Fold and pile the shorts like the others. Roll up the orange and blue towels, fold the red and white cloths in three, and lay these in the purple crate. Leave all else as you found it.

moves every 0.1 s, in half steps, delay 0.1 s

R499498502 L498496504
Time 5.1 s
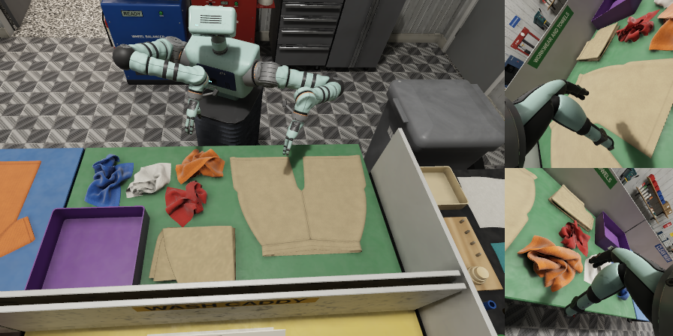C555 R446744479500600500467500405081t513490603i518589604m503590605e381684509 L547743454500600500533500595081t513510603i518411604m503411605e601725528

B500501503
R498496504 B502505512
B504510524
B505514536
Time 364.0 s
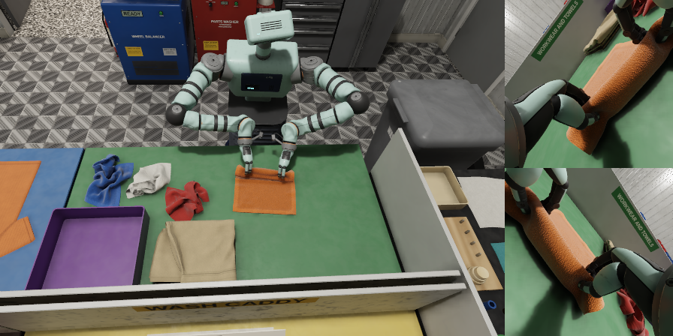C555 R505778444499598478511478403008t513531603i517551605m503551604e430727476 L543778440499598478520522596008t513469603i518449604m503448604e613705482

R500492487528500498500 L499492488527500499500
R498492486527500499500 L499492488528500498500
R498494486527500499500t500505499 L499492488528500498500e478472496
R498494486528500498500 L499494488527500499500
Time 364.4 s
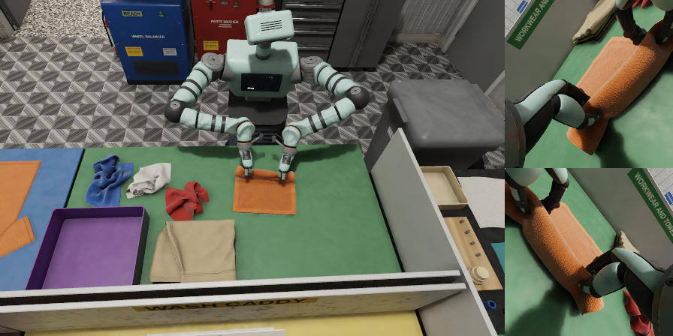C555 R505777441500600499511499401007t513531603i517551605m503551604e429722476 L543777437501600499520501598008t513469603i518449604m503448604e611699482

R500494487528500498500 L499496488529500500500
R500498487529500498500i500497499 L501498487529500498500
R500500487529500498500t500504499m501499500 L500498487529500498500
R498498486529500498500t500503499i500499499 L499498488529500498500
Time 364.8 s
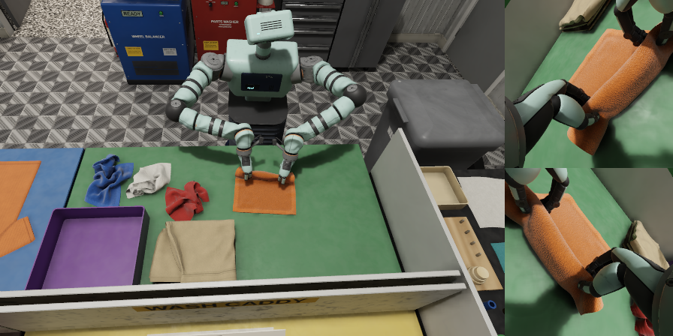C555 R505777438501598522511521403008t513530604i517550605m503551604e431720475 L542777435501598521520479596008t513469603i518449604m503448604e606695481

R498498486529500498500t500502499i500499500 L499498488530500497500
R500498487529500498500 L499500488529500498500
R499500488528500498500i500499500 L498502490527500499500
R501502489523500498500 L499502493525500499500
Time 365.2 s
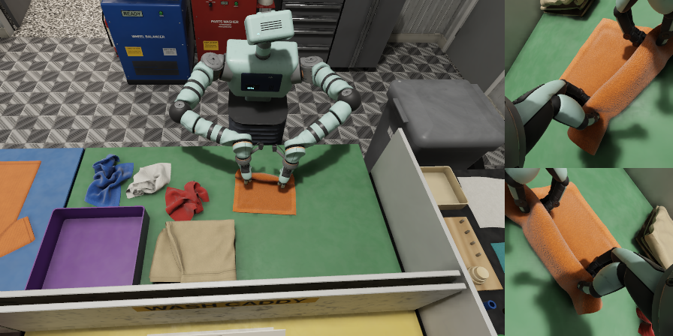C555 R505777436502591541511540409009t513529604i518551605m504551604e435720474 L542777433502592540520460590008t513469603i518449604m503448604e601698478

R498502490522500499500 L501500494525500499500
R498500490522500499500t500503499i500498499 L501500494525500499500
R500502491523500498500t500504499 L499502493523500498500
R499502493522500499500 L499502493521500499500
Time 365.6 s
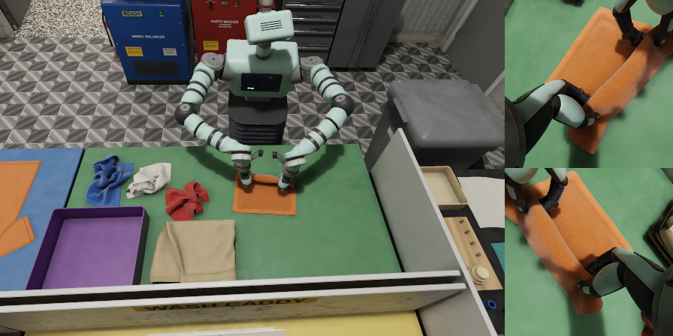C555 R505778434503582557512556418009t513529604i518551605m504551604e440721472 L542778431503582557519443580008t513469603i518449604m503448604e596704475

R499500497513500500500t500505499i500497500 L500500496513500500500
Rt500506499
hold
Rt500504499 L500496504
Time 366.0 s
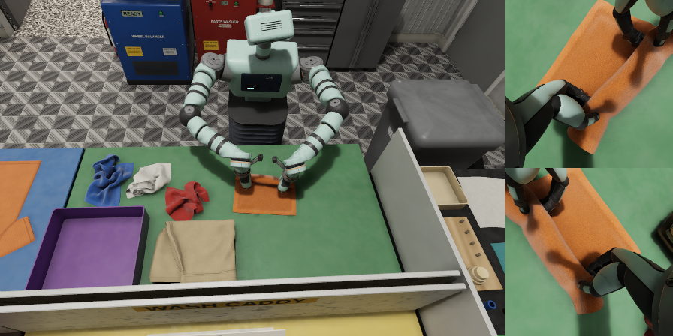C555 R505778432503575566512565425008t513530604i518550605m504551605e444723471 L542778430503575566519435574008t513469603i518449604m503448604e591707473

Rt500503499i500498499
Rt500502499
Rt500501500i500499500
Rm500499500
Rt500501500i500499500
hold
L500496504 B501500500
R498498508t500501500 L500496509 B503500500
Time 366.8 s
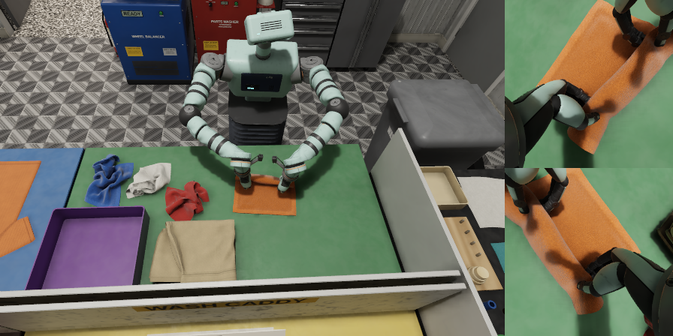C555 R505778433503576565512565425009t513529605i518551605m504551605e444723471 L542778430503576565519435574008t513469603i518449604m503448604e591707473

R499498513 L500498513 B505500500
R499498517 L499498517 B508500500
R501498522 L499498522 B510500501
R501498525 L501498525 B512499501
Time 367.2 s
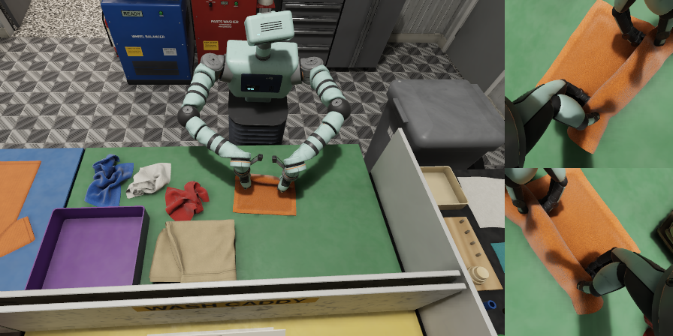C555 R505778433503576565512565425009t513529605i518551605m504551605e443722470 L542778430503576565519435574008t513469603i518449604m503448604e593706472

R500496529 L502498529 B514499500
R499496530 L499496530 B515500500
R499496530 L499496530 B514500501
R499496530 L501496531e505490503 B514499501
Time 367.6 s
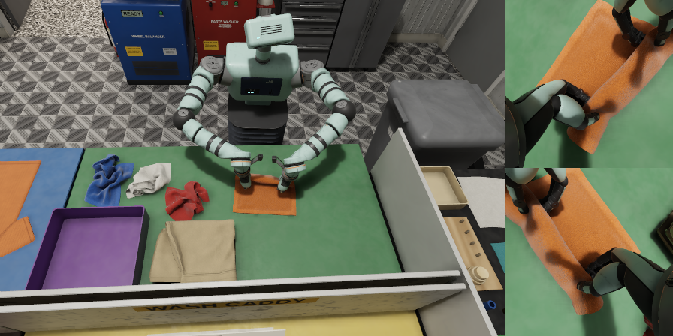C555 R505778432503576565512564425009t513529605i518551605m504551605e439722464 L542778430503576565519435574008t513469603i518449604m503448604e597704467

R500496533 L501496531e505492503 B515499501
R497496530 L498496528e505494503 B514500500
R500498524 L500498524 B512500500
R501496522 L501496522 B510500501
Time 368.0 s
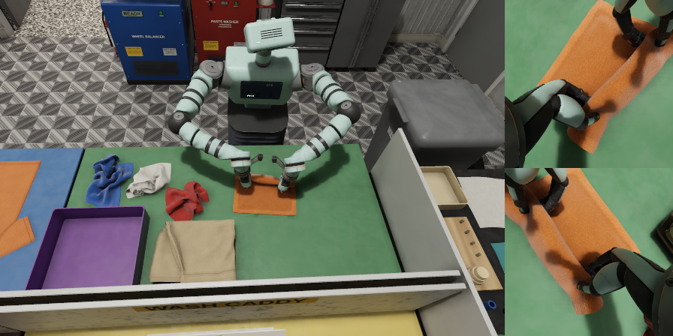C555 R505778432503576565513564425009t513529605i518551605m504551605e435721459 L542778430503576565519436574008t513469603i518449604m503448604e599701462

R500494520 L501494521 B509499501
R499496515 L501496516 B506499500
R500498509 B504500500
hold
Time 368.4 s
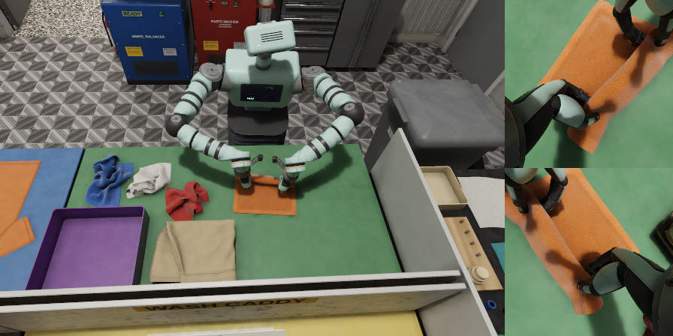C555 R505778432503576565513565425009t513529605i518551605m504551605e434721456 L542778430503576565519435574008t513469603i518449604m503448604e601700460

R501496503 L501496503
hold
hold
L499498502
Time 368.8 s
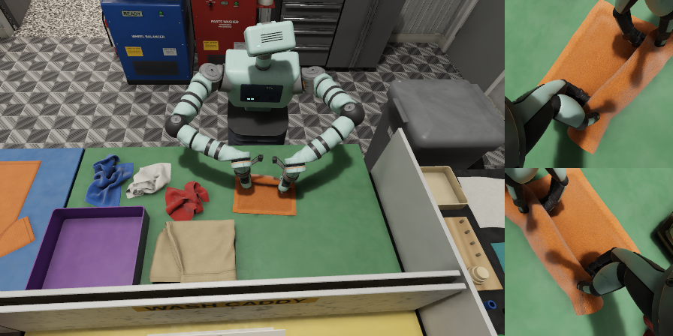C555 R505778432503576565513565425009t513529605i518551605m504551605e434721455 L542778430503576565519435574008t513469603i518449604m503448604e601700459

hold
hold
hold
R501496507502500501500 L500496509502500501500
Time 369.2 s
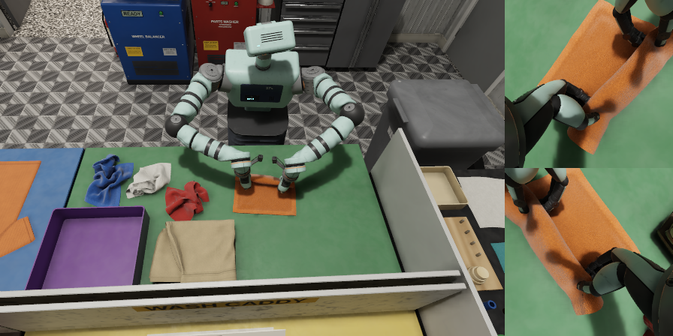C555 R505778432503575566513565425009t513529605i518551605m504551605e434721455 L542778430503576565519435574008t513469603i518449604m503448604e601700459

R499494511504500500500 L500494513504502500500
R499494511504500500500 L500494513504502500500
R501496507504500500500 L499494511504500500500
R501500503504500500500 L500498504504500500500
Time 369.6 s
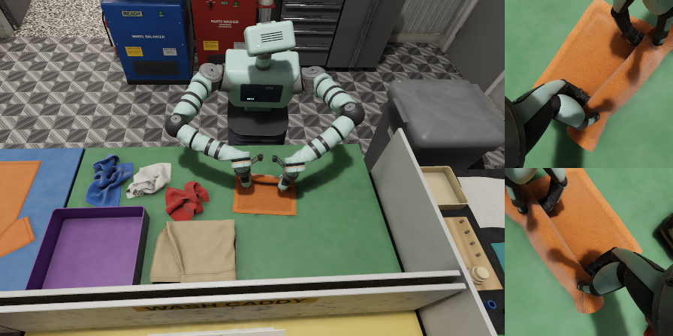C555 R505778434503574568512567427009t513529605i518551605m504551605e434720455 L542778432503574567519433572008t513469603i518449604m503448604e601700459

R498502499504500500500 L500504500504500500500
R499504497504500500500 L501506498504500500500
R499504497 L500504496m500501500
R500502496493500501500t500500499i500501500m500500501 L500500496494500499500t500497499i500502499
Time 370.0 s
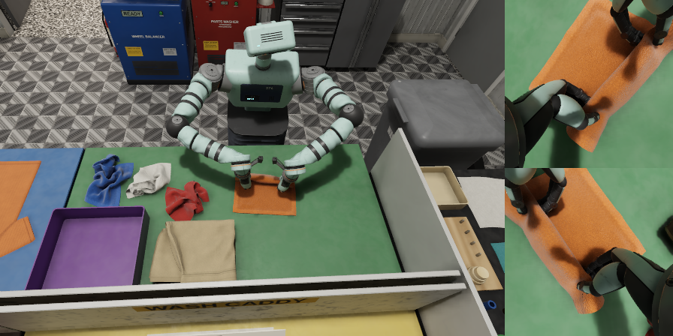C555 R505779433503571570513569429009t513528605i518551605m504551605e435721455 L542779431503571570519431570008t513469603i518449604m503448604e601701459

R500498496484500501500t500499500m500501501 L500498496485500499500t500503500i500498500m500498501
R498496495482500500500t500495500i500505500m500505500 L500496496482500500500t500508501i500496501m500496501
R501496494482500500500t500497500i500502500m500502500 L500496496484500501500t500508501i500496501m500496501
R501498494485500499500t500493500i500506500m500506500 L499498493486500502500t499509501i500494501m500495501
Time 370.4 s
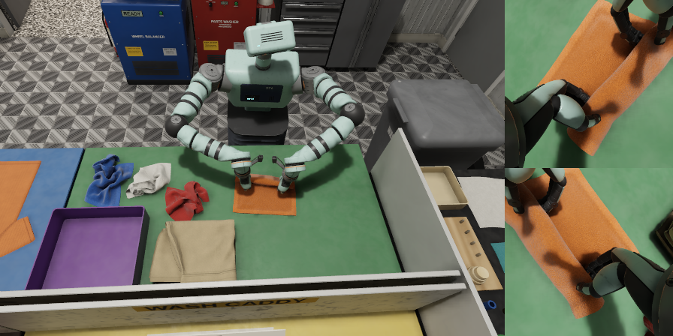C555 R505779431503578562512562422015t513526605i518554605m504553605e434721455 L542779429503578562519438576016t513474604i518446605m503445605e601700459

R499498493487500500500t500498500i500501500m500502500 L499498493486500502500t500505500i500497500
R498498495479500501500t500496500i500504500m500505500 L500498496478500501500t500503500i500497500m500497500
R499496497471500502500t500499500i500501500m500502500 L502496496469500501500
R500494500468500503500t500496500i500504500m500504500 L501494498469500501500t500502500i500498500m500498500
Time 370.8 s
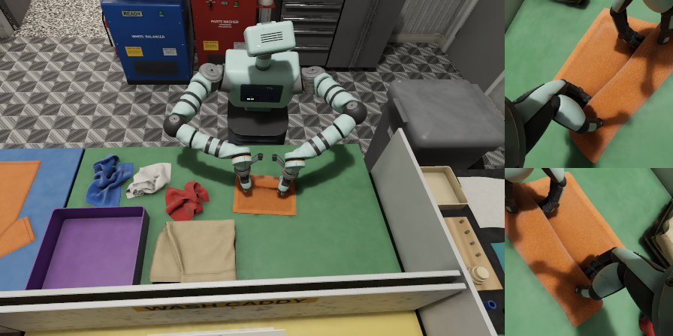C555 R505780429502586550512550414023t513521605i518557605m504558605e432721456 L542780427503587550520450585026t513480604i518441605m503441605e603698460

R500494500468500503500t500498500i500502500m500501500 L500494500471500502500t500503500i500497500m500497500
R499496497471500502500t500496500i500504500m500503500 L501496498471500502500
R499496497475500501500 L499496497473500501500
R500496500485500499500 L498496499484500501500
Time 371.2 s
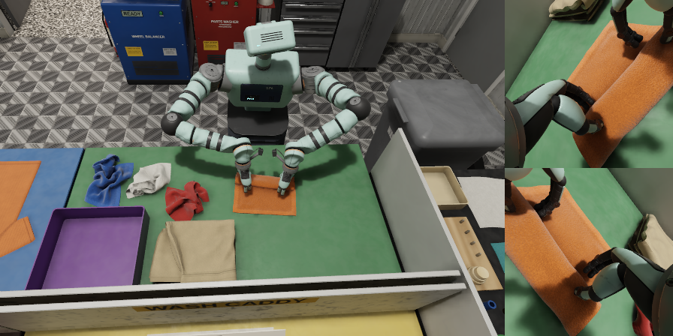C555 R504780427501596529511529405030t513518605i518561605m504561606e430720457 L542780426502596529520471594032t513483604i518438605m503438605e606695462

hold
L501498503
hold
R501496503497500501500 L501496503498500499500
R499490506486500502500 L501490507487500500500e501494503
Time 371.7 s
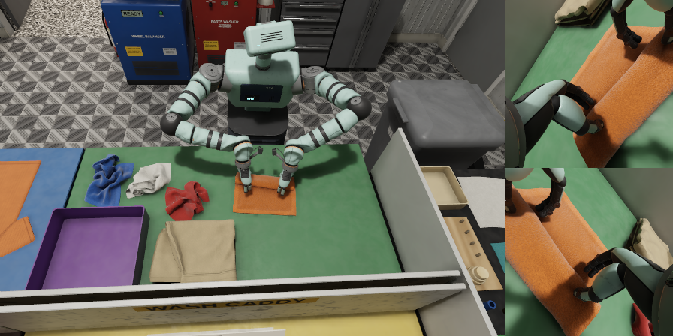C555 R505780427501597525512524404032t513517605i518562605m504562606e429720457 L542780425501597525520476595032t513483604i518438605m503438605e607695463

R500484509472500502500 L500484509473500501500e504488506
R499480511468500503500 L499480511468500503500e510494507
R500480513469500501500m500501500 L500480513468500503500t500501500i500499500m500499500e511504505
R501486521476500500500 L502488519476500500500e514510502
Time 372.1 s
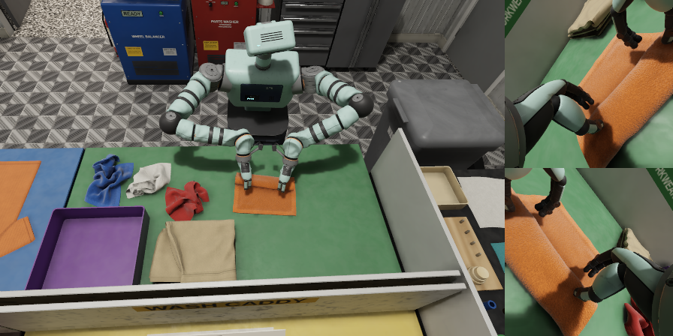C555 R504777428500600505511505401033t513517605i518562605m504562606e428719457 L542777426500600505520495598032t513483604i518438605m503438605e608692464

R502494528484500501500t500499500i500501500 L500494524485500499500t500503500i500498500m500498500e509510500
R502498529488500501500 L501498527488500501500e504508500
R503496532491500500500t500499500m500501500 L501494527490500502500t500503500i500498500m500498500
R502498534490500502500t500499500 L502496529491500500500
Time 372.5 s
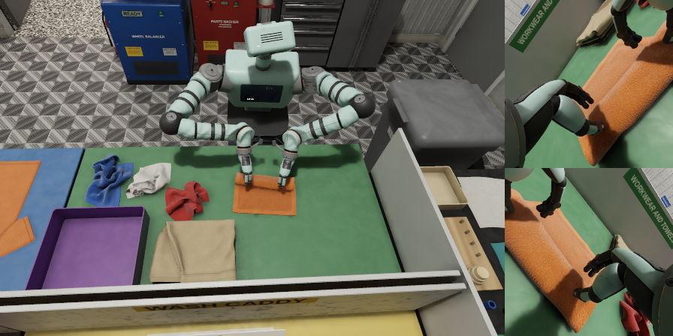C555 R505775433500600492511492401034t513516605i518563606m504563606e428719457 L542776430500600493520507598037t512485604i518436605m503436605e610694465

R501498531490500502500t500498500i500502500m500502500 L501500527491500500500t500502500i500498500m500497500
R501500521493500501500t500497500 L500504518t500502501i500498500
R501506512t500498500 L499506511498500499500t500502501i500497500m500498500
R500510509498500499500t500497500i500503500m500503500 L501508507498500499500t500503500i500497500m500498500
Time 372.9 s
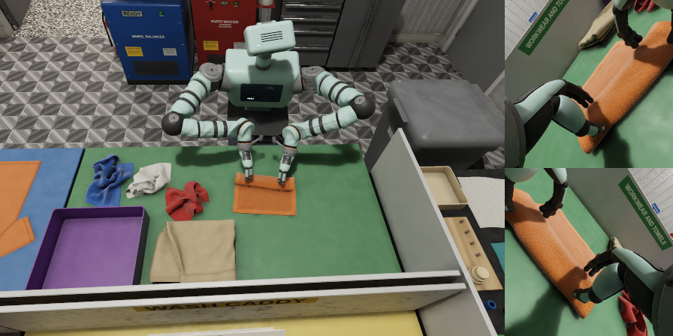C555 R505776438499599486511486402038t512514605i518565606m504565606e430720457 L543776435499599488520512597042t512488605i518434605m503433605e611696465

R500508509t500498500i500502500m500502500 L500508509
R500508509t500497500i500503500m500503500 L500508509t500503500i500497500m500497500
R500508509497500501500 L500508509497500501500
R499508506488500501500t500497500i500502500m500502500 L501508507488500501500t501502500i500498500m500497500
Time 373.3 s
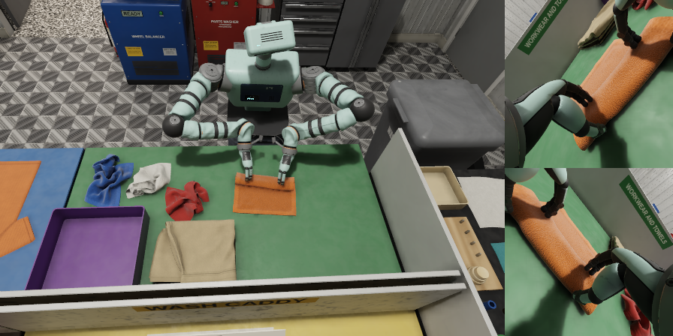C555 R505779439499599485511485402043t512512605i518567606m504568606e431722456 L543779436499599487520513597048t512491605i518430605m503431605e611698464

R499508506478500501500 L500508504478500501500t501502500i500498500
R501508507473500501500t500498500i500502500m500502500 L499508506475500501500m501498500
R499508506475500501500t500498500i500502500m500502500 L499508506475500501500t500503500i500497500m501498500e488534488
R501508507475500501500t501498500i500503500m500503500 L499508506478500501500t500502500i500498500m500498500e490534489
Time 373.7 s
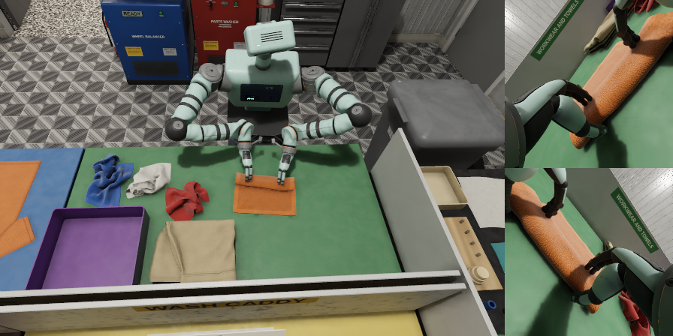C555 R505781440499595470512470405048t512509605i518569606m504569606e433727456 L543781437499596472520528594052t513493605i518428605m503428605e610704462

R499508506477500502500t501500500i499500500m500500499 L499508506479500501500t500499500i500501500m500501500e493538492
R501504503484500501500e503538508 L499504502484500501500t500499500m500501500
R500502500489502499500t500502500i500498500m500498500 L499504497488500501500t500498500i500502500m500503500
R499502497491500500500t500504500i500498500e496528509 L500504496491500500500t501496500i500502500m500501500
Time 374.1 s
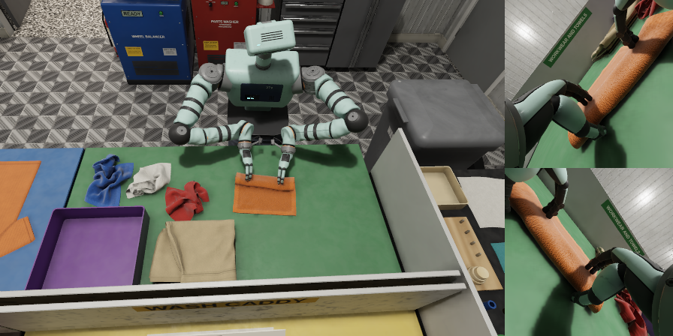C555 R505782440498590456512457410048t512509605i517570606m504570605e434735457 L542782437498591459520541589052t512493604i518428605m504428605e609710461

R501502494493500501500t501508500i500495500m500497500 L501504494491500500500t501492500i500505500m500503500e506526501
R500502496493500501500t501510499i500493499m500496499e497522507 L501504494491500500500t501489499i500507499m500504499
R499500497491500500500t501506499e496524509 L500502496491498500500t501493500i500505500
R498498499491500500500t500508498i500493499m500495499 L499500497489500499500t501491499i500507499m500506499e502526501
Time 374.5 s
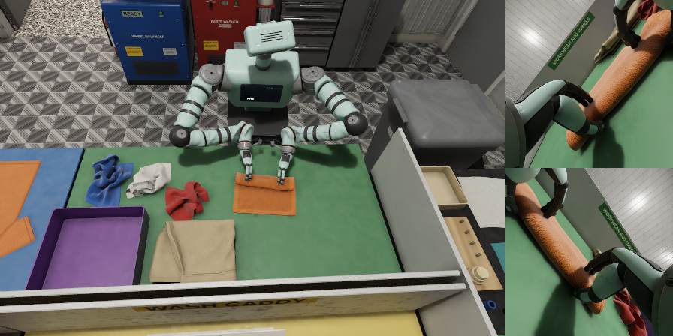C555 R505782439498587451512452413035t513518604i518564605m504566605e434741459 L543782436498589454520546587038t513484604i518434605m504432605e610714461

R500498500491500500500t500505499i500496500m500496500e498520510 L500498500489500499500t500493499i500506500m500506500
R500496500488500501500t500503500m500496500 L500498500488500501500i500505499e509526504
R500498500488500501500e498520508 L498498499488500501500i500503500m500504500e510534507
R500500500488500501500t500499501m500498501 L499500497487500500500t500500501
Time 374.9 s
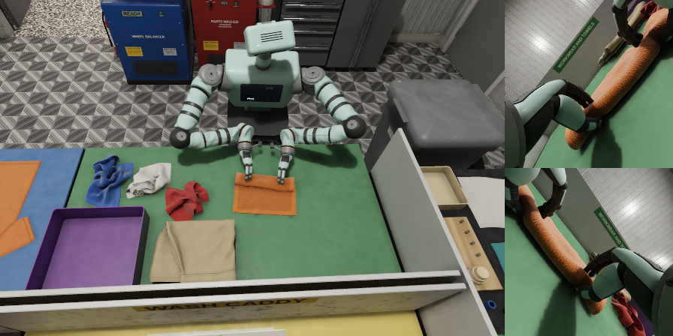C555 R505782438497583445512445417025t513523603i518560605m504562604e433745461 L542782435497585447520553583025t513477603i518440604m504438605e611720461

R500500500488500501500e498516508 L499498497487500500500e506530505
R498500499487500500500t500498500 L500500500487500500500t500501500
R500498500487500500500t499498500i500501500m499500500e498516508 L500500500484500501500i500502500m500502500e506532507
R500498500487500500500t499497501i500500501m500499500 L499500497484500501500i500501500
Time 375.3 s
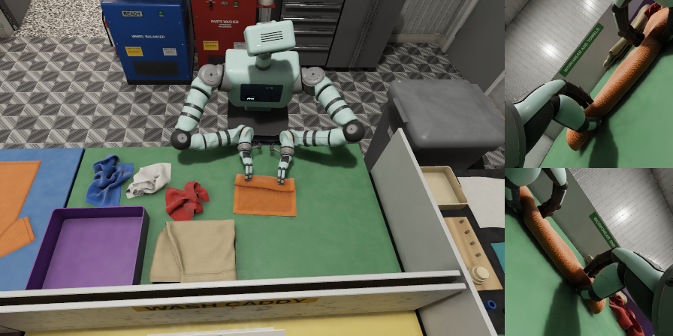C555 R505783438497578437512438422026t513521604i518560605m504560605e433750463 L542782434497579438519561577024t513477604i518441605m504440604e612727463

R499498497487500500500t499500501i500499501m500497500e499514506 L499498497486500502500t500498500i500502500e506530507
R499498497t500501500i500499500m500499500 Lt500494499i500504499m500502500
R499496497t501507499i500495499m500497500 L501496498t500493499i500505499m500503500
R499494497503500499500t501511498i500493498m500496499 L499492497503500499500t500493499i500505499
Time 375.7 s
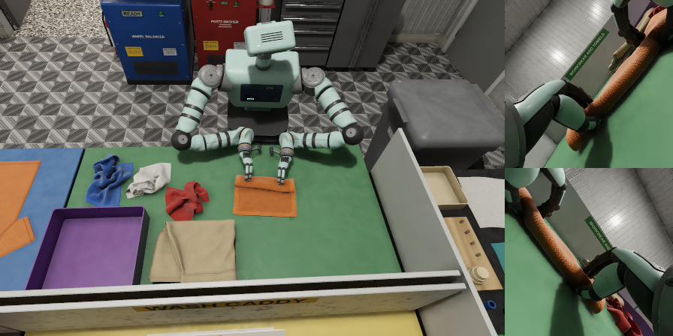C555 R505782437497574432513433427024t513522604i518559605m503559605e433753464 L542782433497574432519567572019t513474603i518444604m504442605e613733464

R499494497504500500500t501510498 L498492499t500495499m500503499
R500492500504500500500t500507498i500495499m500497499 L498492499504500500500t500496499i500503499m500503499
R500492500504500500500t500501500i500498500 L501494498504500500500t500496499i500503499m500503499
Rt500498501i500500501 L500496500i500503500m500503500
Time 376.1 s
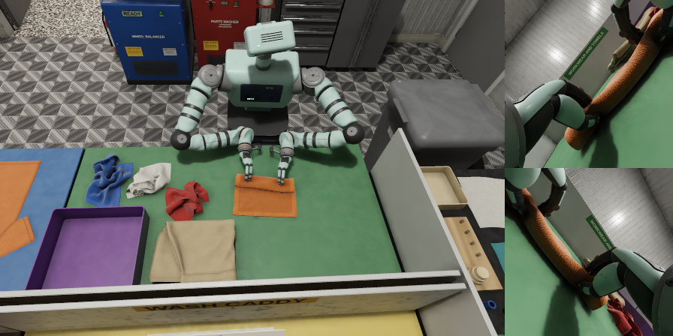C555 R505781436497576435512435425011t513531603i518554604m504555604e432752464 L542781432497576435519565574012t513471603i518447604m504444604e613731464

Rm500499500 L499496502
Rt499500500i500499500 Lt500496499i500503500
Rt500501500m500499501 Lt500495499i500504499m500503499
Ri500498500
Rm500499500 Lm500503499
Rm500499500 Lt500494498i499504499
Rt500502500m500498500
R500496500503500499500 L500496500503500499500
R500490496513500500500t500501500m500499500 L500490496513500500500m500503500
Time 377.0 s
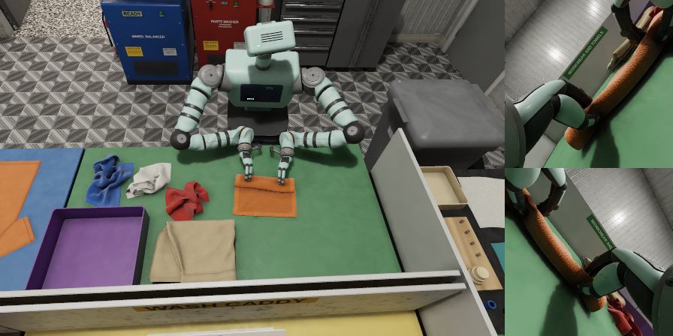C555 R505781436497576435512436424012t513528604i518553605m504553605e432751464 L542781432497576435519564574010t513470603i517449604m504446604e614730464

R498484490525500499500t500499500 L499484493525500499500
R499482488529500498500t500498500e491456487 L500482491531500499500e502436496
R499482488531500499500e492452485 L498482490532500497500i500504499m500503499e499432497
R498484486532500497500t499499500e490452489 L499484488532500497500m500503499e500438500
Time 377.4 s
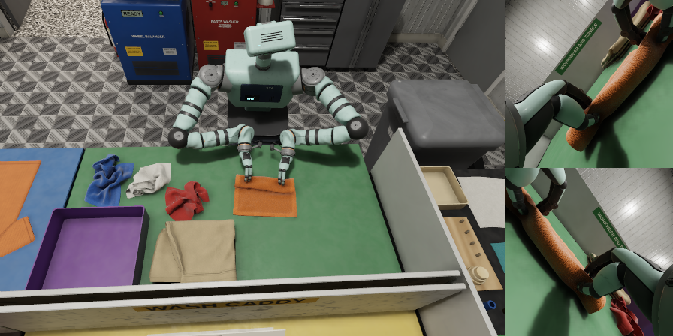C555 R505779434497585448512448415013t513527604i518553605m504552605e430746462 L542779431498585448519551583010t513470603i517449604m503447605e614721463

R498486481532500497500 L499486484532500497500e501444503
R499484479531500499500 L498484481532500497500i500504499e500448504
R500484482531500499500 L498484481531500499500e497454505
R499488484529500498500 L501488485529500498500
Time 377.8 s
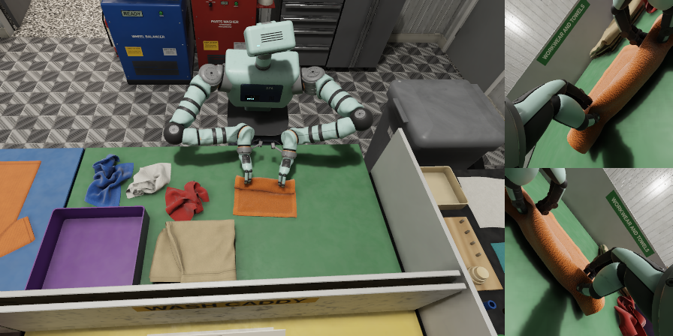C555 R505777431498595470511471405014t512526604i518553605m504552605e428736459 L542777428499595470520529593009t513470603i517450604m503448605e614709464

R498492486528500498500 L500492487529500498500t500494499
R499492484528500498500 L500492487527500499500
R499492484528500498500 L498492486527500499500
R500494487527500499500 L498494486528500498500t500495499i500503500
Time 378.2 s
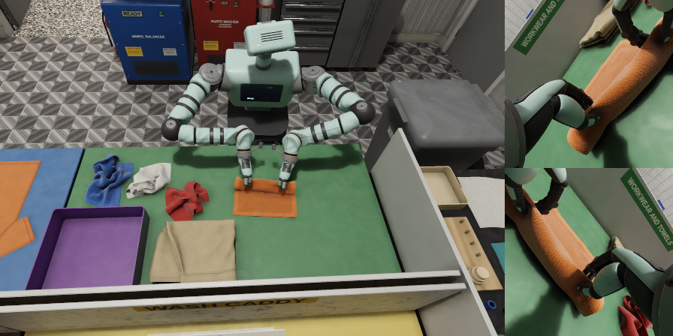C555 R505776427499600492511492401014t512526604i518553605m504552605e427730459 L542776425500600492520508598009t513471604i517450604m503448605e613702465

R500494487527500499500 L500494487528500498500t500497499i500502500
R499496484528500498500 L500494487527500499500t500498500i500501500m500502500
R499496484528500498500 L500498487529500498500t500498500
R498498486529500498500 L500498487529500498500t500498500
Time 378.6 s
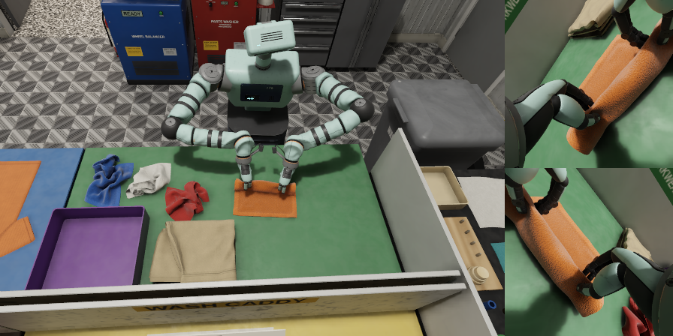C555 R504775424500599513511513402014t512526604i518553605m504552605e428727458 L542775422501599513520487597010t513472604i517450605m503448605e610698464

R498498486529500498500 L500498487529500498500
R499498484529500498500 L498498486529500498500t500498499
R501500485529500498500 L497500488529500498500
R500500487528500498500 L498500490527500499500i501500500
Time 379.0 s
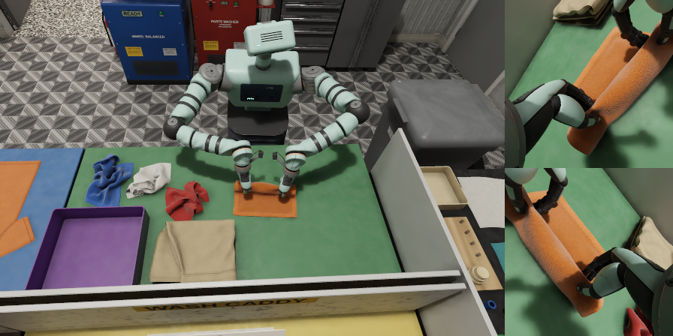C555 R504776421501593536511536407014t512526604i518553605m504552605e431726457 L542776419502593536520465591011t513472605i517450605m503449605e606699461

R498500490525500499500 L500502491525500499500t500498500
R498502490522500499500 L500502491523500498500
R500502491522500499500 L500502491523500498500
R500502491523500498500 L500502491523498498500i499500500
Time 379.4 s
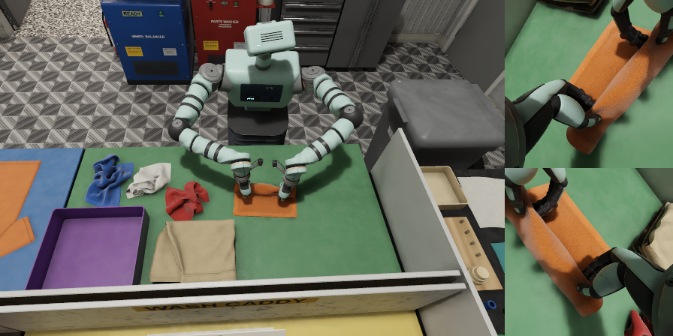C555 R504776419502584554512553416014t512526604i518553605m504552605e436726455 L542776417503584554520447582011t513473605i518449605m503449605e600703458

R500502491521500499500 L499502493522500499500
R500500496513500500500 L499500497513500500500
hold
hold
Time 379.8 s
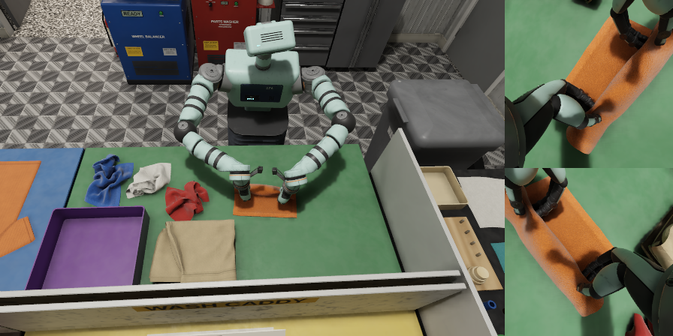C555 R504777417503575566512565425014t512526604i518553605m504552605e442726453 L541777415503575566519435573011t513473605i517449605m503449605e594707456

hold
R499496502
L500498500
R499498497 L499498497
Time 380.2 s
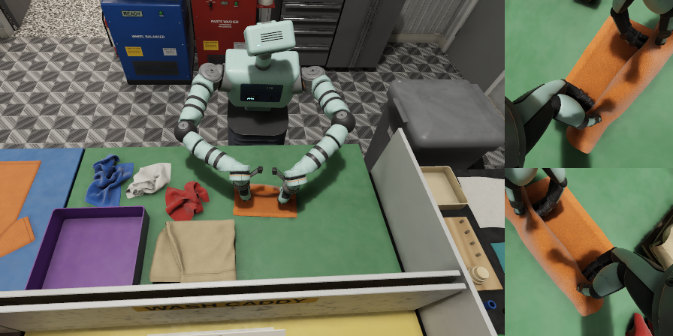C555 R504777417503575566512565425014t512526604i518553605m504552605e442726453 L541777415503575566519435573011t513473605i517449605m503449605e594707456

R499500493 L500500496
R499502493 L500500491
R500502491 L500500491
R498500490 L500500491
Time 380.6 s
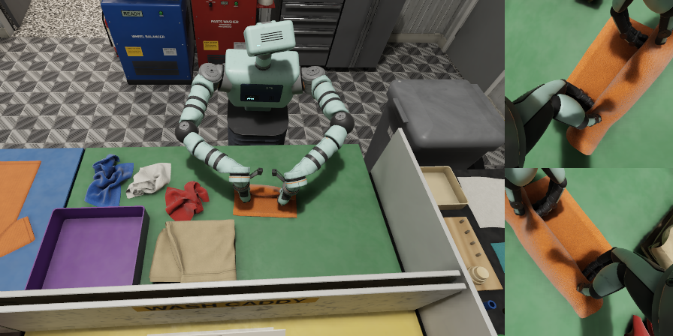C555 R504777415503575566512565425014t512526604i518553605m504552605e443727453 L541777414503575566519435573011t513473605i517449605m503449605e593708455

R498500490t500499500i500501500m500502500 L500500491
R501500494493500501500t500498500i500502500 L499500493493500501500t500499499
R499498497484500501500t500499500 L500498496484500501500m501500500
R498498499479500501500t501497500i500503500m500503500 L501498498480500500500t499505500i500495500m500495500
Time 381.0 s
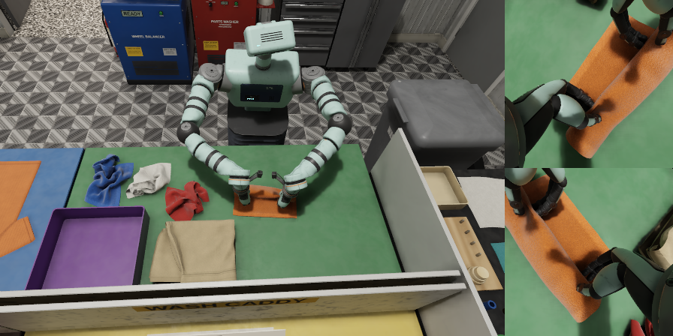C555 R504778413503576565512564424016t512525604i518553605m504554605e444727453 L541778411503576565519436575011t513473605i517449605m503449605e592709455

R499498497482500500500t501499500i500501500m500501500 L500498500482500500500t499501500i500499500m500499500e508490502
R501496498482500500500t500497500i500503500m500503500 L500498500481500502500t500506500i500494500m500494500
R500496500479500501500t500499500i500501500m500501500 L500496500479500501500t500501500i500499500m500499500
R499496502479500501500t500497500i500503500m500503500 L500494500479500501500t500504500i500496500m500496500
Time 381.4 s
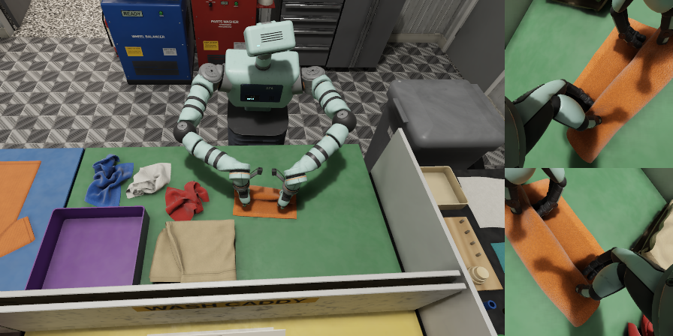C555 R504779412502585553512553416020t513523604i518556605m503556605e440728454 L541779410502585553519447583018t513476605i517445605m504445605e596706456

R501496503479500501500t500499500i500501500m500501500 L501496503479500501500t500501500i500499500m500499500
R499496502475500501500t500495500i500505500m500505500 L502496501475500501500t500505500i500495500m500495500
R498496499471500502500t500499500i500501500m500501500 L500496500471500500500t500501500i500499500m500499500
R500494500471500500500t500494500i500506500m500506500 L500494500472500502500t500505500i500495500m500495500
